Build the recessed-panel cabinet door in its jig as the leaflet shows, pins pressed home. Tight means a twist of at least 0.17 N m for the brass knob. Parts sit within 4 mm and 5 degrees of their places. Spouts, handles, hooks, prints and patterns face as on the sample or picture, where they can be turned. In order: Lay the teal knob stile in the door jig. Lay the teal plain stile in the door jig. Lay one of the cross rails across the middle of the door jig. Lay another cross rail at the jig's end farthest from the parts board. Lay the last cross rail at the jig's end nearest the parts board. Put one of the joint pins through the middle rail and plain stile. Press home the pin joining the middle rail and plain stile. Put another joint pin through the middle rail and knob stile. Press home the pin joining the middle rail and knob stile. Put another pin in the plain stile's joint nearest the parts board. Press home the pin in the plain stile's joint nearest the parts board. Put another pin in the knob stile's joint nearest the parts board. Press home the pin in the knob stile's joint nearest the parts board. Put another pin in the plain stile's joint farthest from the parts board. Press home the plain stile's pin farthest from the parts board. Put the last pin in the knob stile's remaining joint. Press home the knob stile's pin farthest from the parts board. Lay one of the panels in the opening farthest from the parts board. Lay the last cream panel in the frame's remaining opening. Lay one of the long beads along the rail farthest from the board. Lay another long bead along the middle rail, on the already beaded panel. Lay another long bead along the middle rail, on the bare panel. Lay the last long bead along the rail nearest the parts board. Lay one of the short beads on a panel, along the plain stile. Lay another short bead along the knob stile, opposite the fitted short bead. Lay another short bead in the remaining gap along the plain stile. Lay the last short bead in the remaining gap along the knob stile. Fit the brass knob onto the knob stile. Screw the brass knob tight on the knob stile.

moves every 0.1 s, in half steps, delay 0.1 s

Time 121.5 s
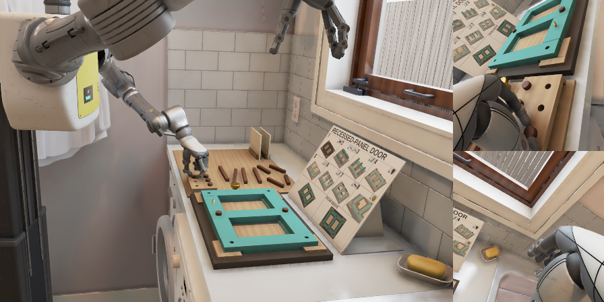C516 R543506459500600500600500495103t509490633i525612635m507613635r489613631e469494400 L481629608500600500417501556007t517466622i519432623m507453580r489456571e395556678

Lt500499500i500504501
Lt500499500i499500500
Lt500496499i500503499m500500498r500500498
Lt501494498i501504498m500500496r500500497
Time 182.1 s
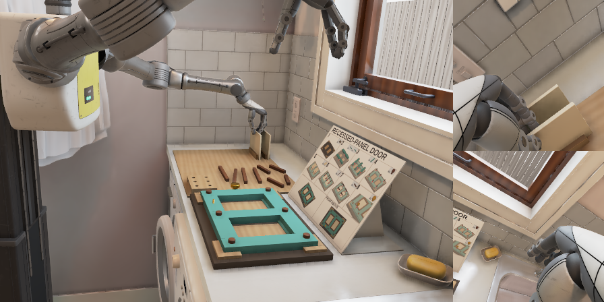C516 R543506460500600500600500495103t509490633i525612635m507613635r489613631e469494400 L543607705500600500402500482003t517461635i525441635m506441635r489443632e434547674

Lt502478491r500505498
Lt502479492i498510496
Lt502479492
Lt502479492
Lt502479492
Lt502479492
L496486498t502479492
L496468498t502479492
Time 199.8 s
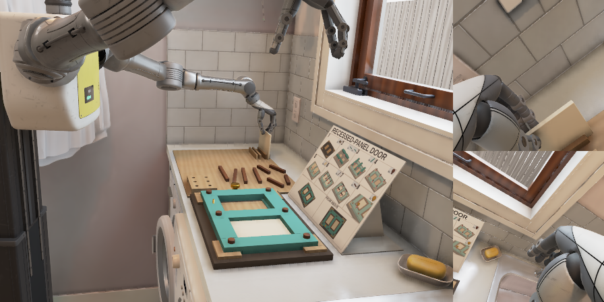C516 R543506460500600500600500495103t509490633i525612635m507613635r489613631e469494400 L553607707500600500402500482005t517460635i525439635m507439635r489439632e449546667

Lt500500499i500500499m500505500r500505500
Lt501494498i499502499m500500499
Lt502485494i499506497m500501498r500503499
Lt503476491i498511496m499503497r500503498
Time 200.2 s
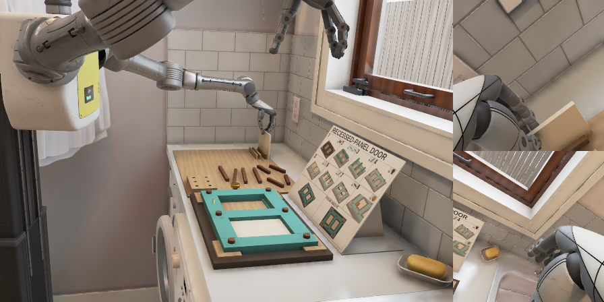C516 R543506460500600500600500495103t509490633i525612635m507613635r489613631e469494400 L553607707500600500402500482003t517461635i525440635m507441635r489443632e449546667

Lt503476491m499505498r500504498
Lt502478492i498511496
Lt502479492
Lt502479492
Lt502479492
Lt502479492
L497494497t502479492
L497476497t502479492
L495456496t502479492
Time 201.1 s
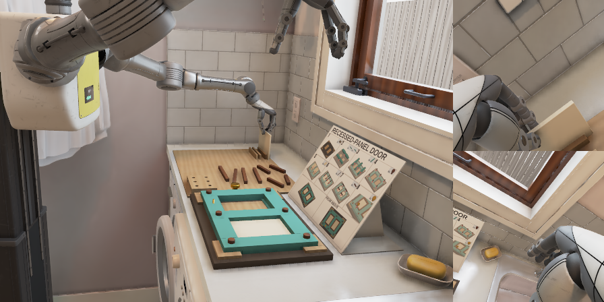C516 R543506460500600500600500495103t509490633i525612635m507613635r489613631e469494400 L553607707500600500402500482001t517458634i525441635m506441635r489442632e448546667

L492438483t502479492
L490428463t502479492e476470524
L486430439500504500500t502479492i498512495
L483444416500510500500t502479492
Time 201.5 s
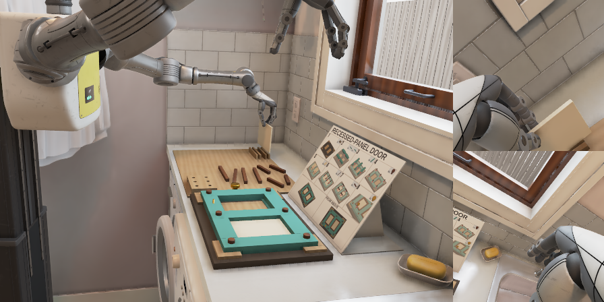C516 R543506460500600500600500495103t509490633i525612635m507613635r489613631e469494400 L553596703500600501402500482001t517458634i525441635m506441635r489443632e443541672

L482468400497516501500t501479492m500504498
L480488394497522501500t501479491
L480496392497526501500t501479491
L481498391497526501500t501479492
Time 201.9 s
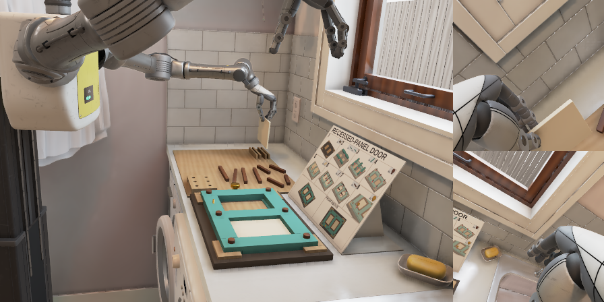C516 R543506459500600500600500495103t509490633i525612635m507613635r489613631e469494400 L549588683500600501400501493001t517458634i525441635m506441635r489443632e435539676

L479498390498524499500t501479492
L479500392500526500500t501479492
L479498392499526502500t501479492
L479500390497526501500t501479492
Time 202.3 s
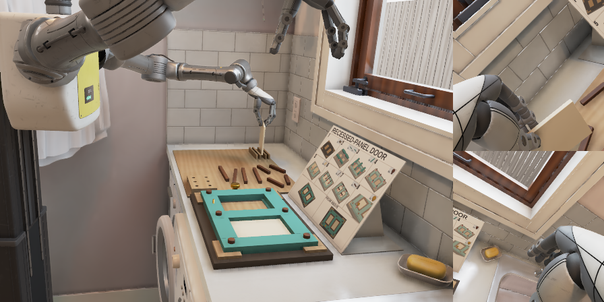C516 R543506460500600500600500495103t509490633i525612635m507613635r489613631e469494400 L545588660501600501401501512001t517458634i525441635m506441635r489443632e432540677

L481500391497526501500t501479492
L480500392497526501500t501479492
L481498391498526499500t501479492
L481498391500524500500t501479492e530514483
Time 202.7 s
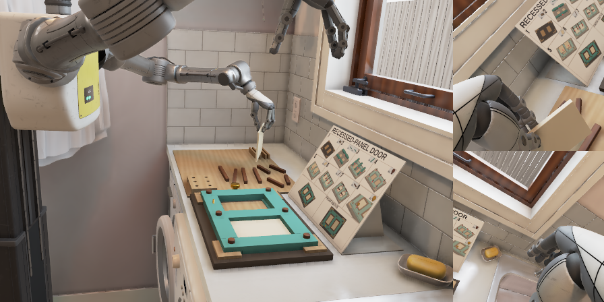C516 R543506459500600500600500495103t509490633i525612635m507613635r489613631e469494400 L541588637500600500405500531001t517458634i525441635m506441635r489443632e434543675

L480496394499524502500t501479492
L479498392497526501500t501479492
L480498392498526499500t501479492m500503499r500504498
L480498394500524500500t501479492
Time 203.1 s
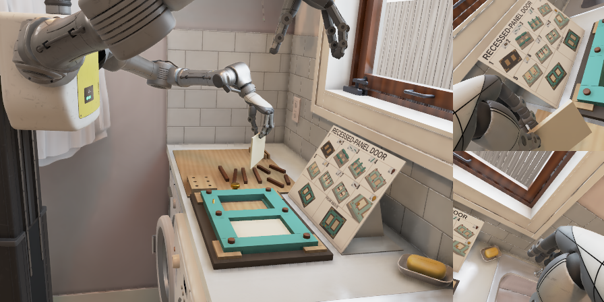C516 R543506459500600500600500495103t509490633i525612635m507613635r489613631e469494400 L537588613500600500412500548001t517458634i525441635m506441635r489443632e440546672

L480498394500524500500t501479492
L480498394497526501500t500479492m500503498
L481498395497526501500t500479492
L481496395500524500500t500479492
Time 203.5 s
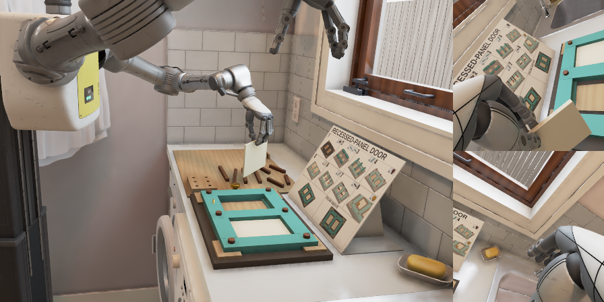C516 R543506459500600500600500495103t509490633i525612635m507613635r489613631e469494400 L533588590500600500423500564001t517458634i525441635m506441635r489443631e449551665

L480496394500524500500t500479492r500503499
L479498396498524499500t500479492i498513495m500503499
L479498396498524499500t500479492
L480498399500524500500t500479492r500504498
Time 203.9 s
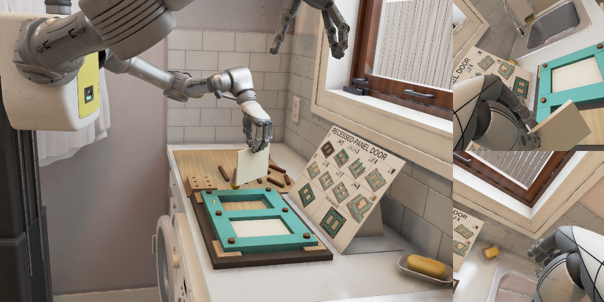C516 R543506459500600500600500495103t509490633i525612635m507613635r489613631e469494400 L530588567500600500436500577001t517458634i525441635m506441635r489443632e460555654

L482502409500522500500t500479492
L486508428498518499500t500479492
L490516458498510499500t500479492
L493522486t500479492
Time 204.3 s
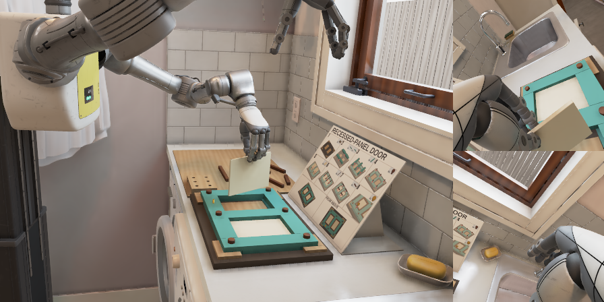C516 R543506459500600500600500495103t509490633i525612635m507613635r489613631e469494400 L526589547501600501450500587001t517459634i525441635m507441635r488443631e469558642

L496516500t500479492
Lt500479492
Lt500479492
Lt500479492i497513494
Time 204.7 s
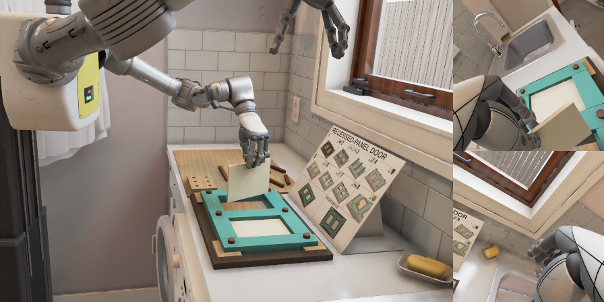C516 R543506459500600500600500495103t509490633i525612635m507613635r489613631e469494400 L526593545501600500451500587001t517459634i525441635m507441635r488443631e469560640

Lt500479492
Lt500479492
L498498505t500479492
L497498507t500479492
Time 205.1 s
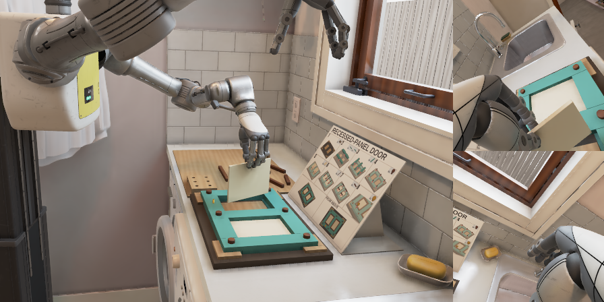C516 R543506459500600500600500495103t509490633i525612635m507613635r489613631e469494400 L526593544501600500451500587001t517459634i524441635m507441635r488443631e469560640

Lt500479492
Lt500479492
Lt500479492
Lt500479492
L497502503t500479492
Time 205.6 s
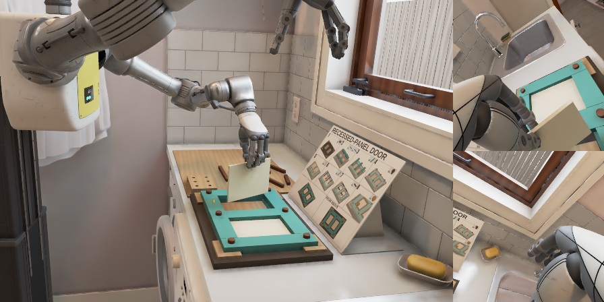C516 R543506459500600500600500495103t509490633i525612635m507613635r489613631e469494400 L526593545501600500451500587001t517459634i524441635m507441635r488443631e469560641

L497514503499504502500t499479492
L497526501497506501500t499479492
L498532499496508500500t499479492m500502499
L497532497497514501500t499479492
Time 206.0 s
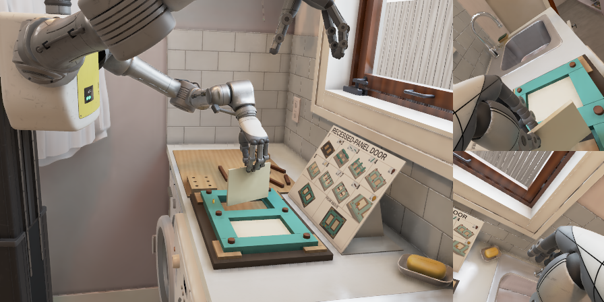C516 R543506459500600500600500495103t509490633i525612635m507613635r489613631e469494400 L526597545500600499454501589001t517459634i524441635m507441635r488443631e468561641

L499520487498522499500t499479492
L502506477498530499500t499479492
L503502473500534500500t499479492
L502500477500532500500t499479492
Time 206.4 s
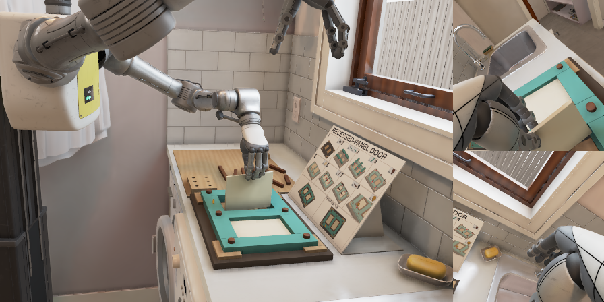C516 R543506459500600500600500495103t509490633i525612635m507613635r489613631e469494400 L527601541499600498471502596001t517459634i524441635m507441635r488443631e470561639

L501500483500524500500t499479492
L500500489500516500500t499479492
Lt499479492
Lt499479492
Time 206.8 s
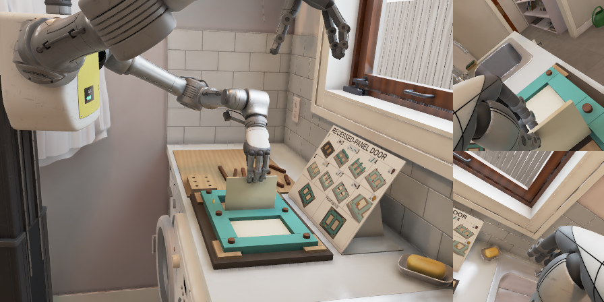C516 R543506459500600500600500495103t509490633i525612635m507613635r489613631e469494400 L527602538499600498487502599001t517459634i524441635m507441635r488443631e475558634

Lt499479492
Lt499479492
L496498505496500498500t498483493i498512495r501503499
L493504516484500497500t498486495i499510496m500501500
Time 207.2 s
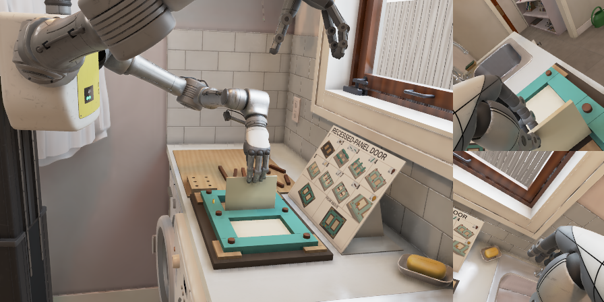C516 R543506459500600500600500495103t509490633i525612635m507613635r489613631e469494400 L527602538499600498487502599001t517459634i524441635m507441635r488443631e475558634

L489508530473500497500t497488496i499508496m500499500r500502499
L486508540469500497500t497490497i499507497
L488508541467500496500t497490497m500499500
L489510539467500496500t498491497i499506498m500502499r500501499
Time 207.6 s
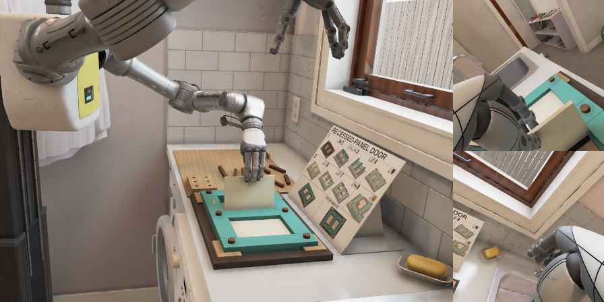C516 R543506459500600500600500495103t509490633i525612635m507613635r489613631e469494400 L526603543502598478488522597002t517460635i525441635m507440635r489443631e466563642

L489512539471500496500t498491497
L491516540477500496500t498492497
L490520542486500498500t498492498i499506498m500501500r501500500
L489526539494500499500t498492498i499505498
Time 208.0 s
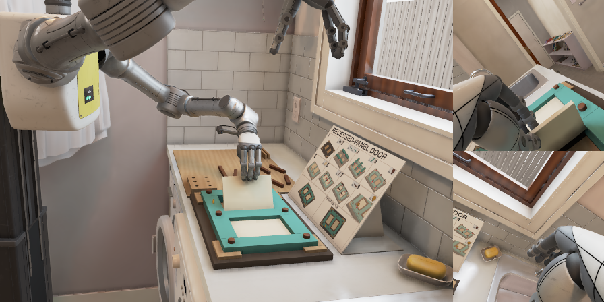C516 R543506459500600500600500495103t509490633i525612635m507613635r489613631e469494400 L524606551505591459488541591002t517460635i525441635m507441635r489443631e454569649

L490530537t498492498r500499500
L491532531t499491497i499504499r499500500
L492532523t499491497
L492532518t499490497
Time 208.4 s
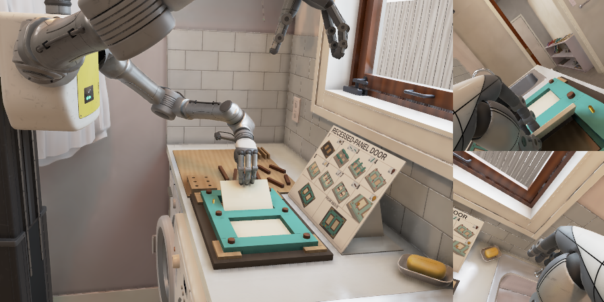C516 R543506459500600500600500495103t509490633i525612635m507613635r489613631e469494400 L522613558505590458488543590005t516462635i524442635m507441635r489443631e448571652

L493530515t500489497i500503499m500501500
L496524509t500487496i500502499
L498518505t500486496
L498514504t501485496
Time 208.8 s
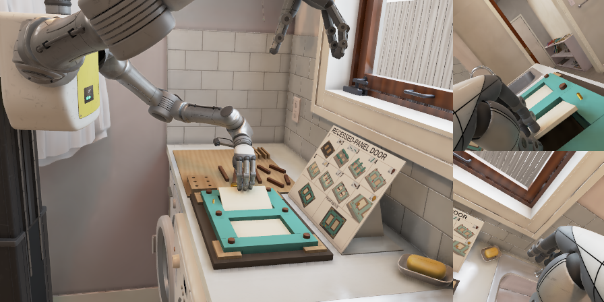C516 R543506459500600500600500495103t509490633i525612635m507613635r489613631e469494400 L522619561505590457488543590009t516466636i524442635m507440635r488443631e446573652

L497510503t501485496
L497508501509500500500t501485496i500502499
L498506499513500501500t501485496
Lt501485496
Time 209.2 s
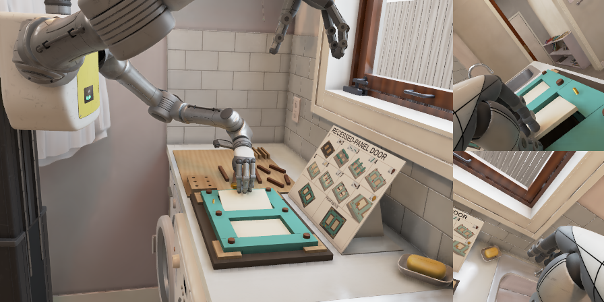C516 R543506459500600500600500495103t509490633i525612635m507613635r489613631e469494400 L522621562505592460488540591010t516466636i525441635m507438636r488443631e446574651

Lt501486496
Lt501486496m499505498
hold
Lt501491498i499502500m500503499
Lt500498500i500501500m500501500
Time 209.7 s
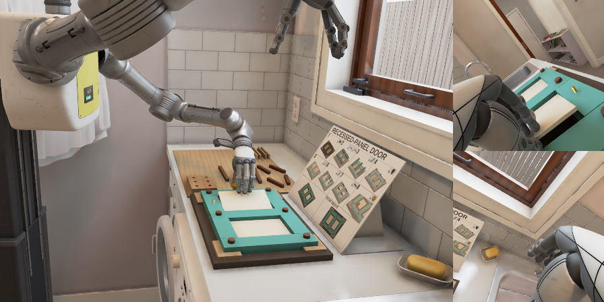C516 R543506459500600500600500495103t509490633i525612635m507613635r489613631e469494400 L522621562504592462488538592009t516465635i525441635m507437636r488443631e447573652

L498500495t500501500i500499500m501499500
L499500493t500501500m500499500r500499500
Lt500501500i500498500m500498500r500498500
L498502499t500501500i500498500m500498500
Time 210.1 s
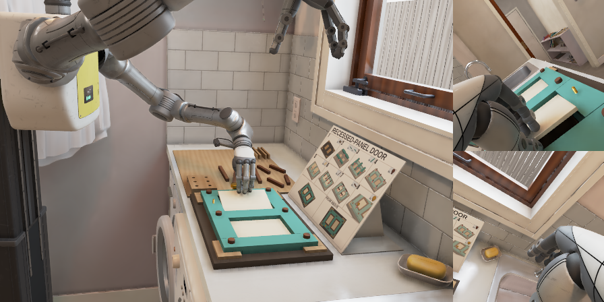C516 R543506459500600500600500495103t509490633i525612635m507613635r489613631e469494400 L522621562504593462488538592012t516467636i525440635m507436636r488443631e447573651

L498502504t499504500i500495500m500496500r500496500
L498500504t499504499i500494500r500492500
L498500505t500503499e505494502
Lt500502499m500500499r500495501
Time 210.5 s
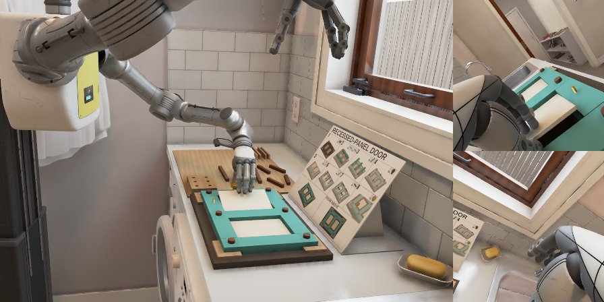C516 R543506459500600500600500495103t509490633i525612635m507613635r489613631e469494400 L522621562504593462488538592017t516467635i525435635m507433636r488437631e447573652

hold
Lt500501500i500500501r500499500
Lt500500501
L497494501t500499500
L496482505
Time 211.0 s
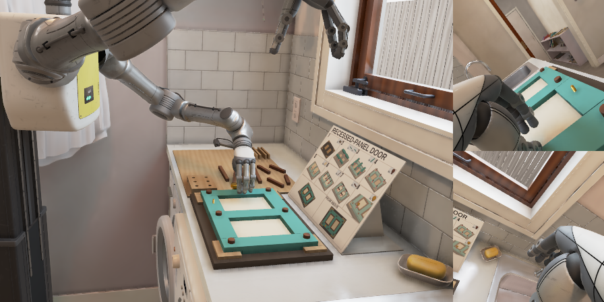C516 R543506459500600500600500495103t509490633i525612635m507613635r489613631e469494400 L522621563504593462488538592017t516467634i525433636m507433635r488433631e447572652

L495472511502496501500t500499500
L493472525504486500500
L489478539504476500500
L484488550506468501500
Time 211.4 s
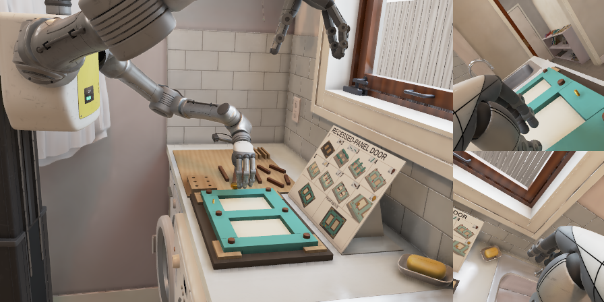C516 R543506459500600500600500495103t509490633i525612635m507613635r489613631e469494400 L521617566506593464484536592016t516466634i525434636m507433635r488433631e445569656

L482496554505464502500
L484500554505462502500
L487498553505462502500
L485498553507464503500
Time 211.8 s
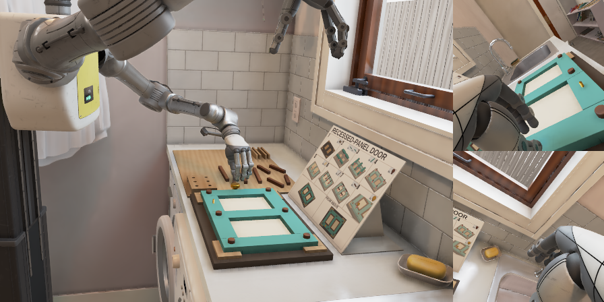C516 R543506459500600500600500495103t509490633i525612635m507613635r489613631e469494400 L518615577513595471460532586016t516466634i525434636m507433635r488433631e433566665

L486500551507464503500
L487500553507462503500
L486500555506462505500
L487500553505462504500
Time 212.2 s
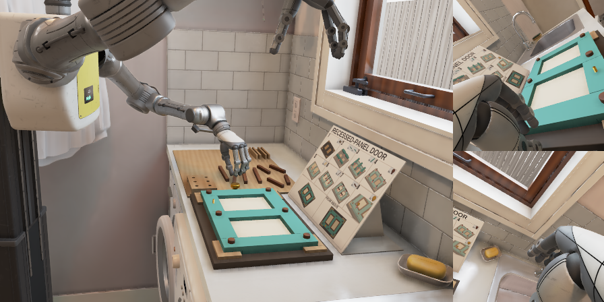C516 R543506459500600500600500495103t509490633i525612635m507613635r489613631e469494400 L516615589517597480436526573016t516466634i525434636m507433635r488433631e420570667

L487500553505464504500
L487500553506464507500
L487500553506462507500e463532479
L487500553506462507500e467534476
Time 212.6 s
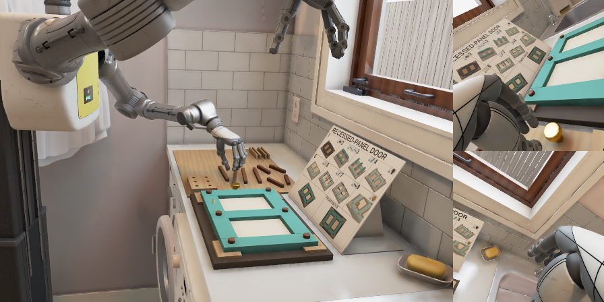C516 R543506459500600500600500495103t509490633i525612635m507613635r489613631e469494400 L514615602517598488418521553016t516466634i525434636m507433635r488433631e409575666

L487500553504462506500
L489500554504462506500
L489500554503464508500
L489500554503464508500
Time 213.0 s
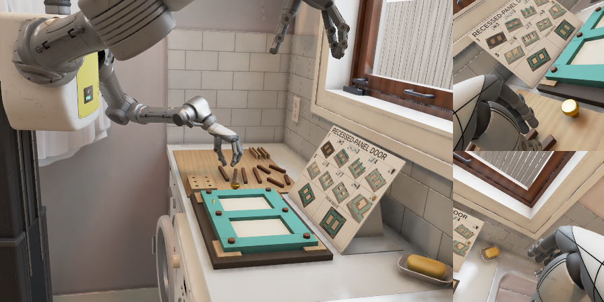C516 R543506459500600500600500495103t509490633i525612635m507613635r489613631e469494400 L511615614515599495405516527016t516466634i525434636m507433635r488433631e401581662

L489502554503462508500
L489502554502462510500
L488506552500464509500
L489522548501468507500
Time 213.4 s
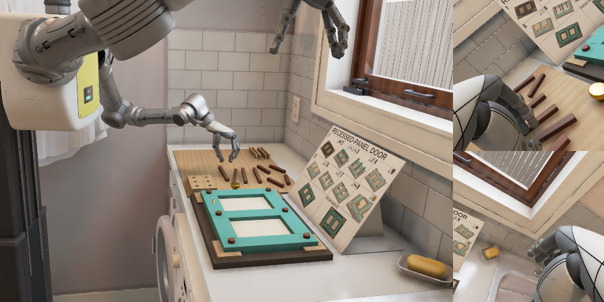C516 R543506459500600500600500495103t509490633i525612635m507613635r489613631e469494400 L509615626510600499400510500016t516466634i525434636m507433635r488433631e398584659

L491534540501474507500
L494536519500486504500
L496530505
L498516499
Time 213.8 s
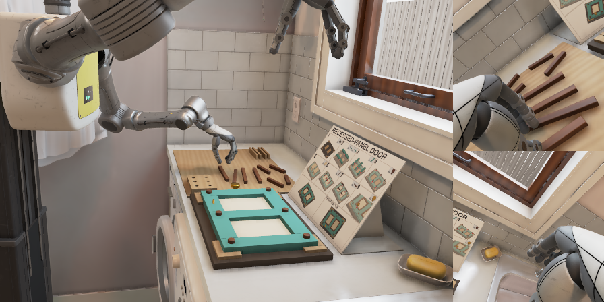C516 R543506459500600500600500495103t509490633i525612635m507613635r489613631e469494400 L507621634505600500402505481016t516466634i525434636m507433635r488433631e396587655

hold
hold
hold
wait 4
L498510499t500502500i500498500m499498500r500498500
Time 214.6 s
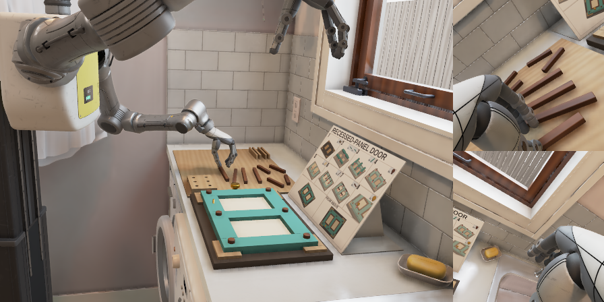C516 R543506459500600500600500495103t509490633i525612635m507613635r489613631e469494400 L507624634505600501402505481016t516466634i525434636m507433635r488433631e396588654

L499522497
L498528499t500501500
L497528501
L498524499
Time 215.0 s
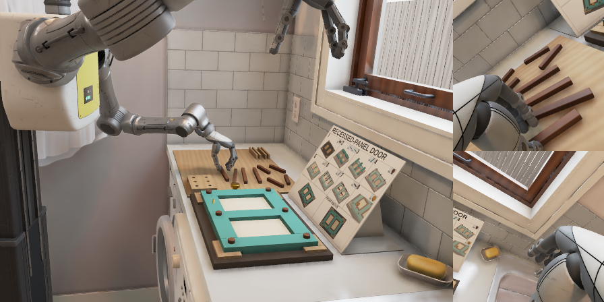C516 R543506459500600500600500495103t509490633i525612635m507613635r489613631e469494400 L507628634505600501402505481020t516468634i525432636m506431635r488431631e395590653

L498520499
hold
hold
hold
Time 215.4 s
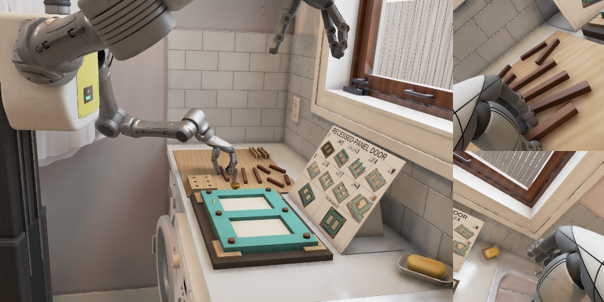C516 R543506459500600500600500495103t509490633i525612635m507613635r489613631e469494400 L507631634505600501402505481019t516467634i525432636m506431635r488431631e395591651

L497502501
Lt500498500i500503500m500502500r500501500
Lt501495500i500506500m500505500r500504500
Li500506500
Lt501495500i500507500m500505500r500504500
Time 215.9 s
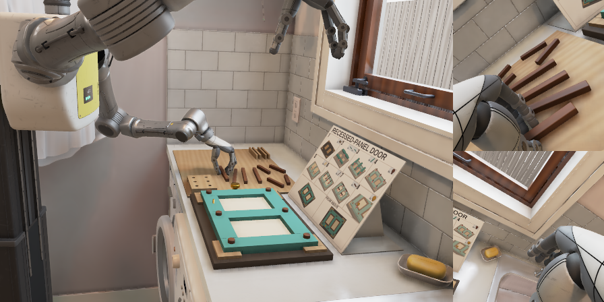C516 R543506459500600500600500495103t509490633i525612635m507613635r489613631e469494400 L507631634505600501402505481014t516466635i525435636m506434635r488433631e395591651

Lt501495500i500507500m500505500r500504500
Lt500499500i500502499m500505500r500504500
Lt501495498i499505498m500501499r500505500
Lt501488496i498507497m500501498r500507500
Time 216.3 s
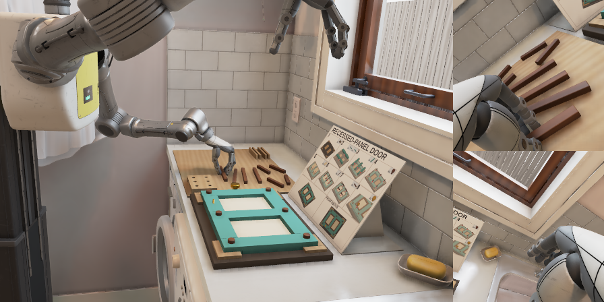C516 R543506459500600500600500495103t509490633i525612635m507613635r489613631e469494400 L507631634505600501402505481010t516465635i525439636m506438636r488438631e395591651

Lt502481494i498511497m500503498r500502499
Lt502479493i498511496r500502499
Lt502479493r501503499
Lt502481494r501502499
Lt502481494r500503499
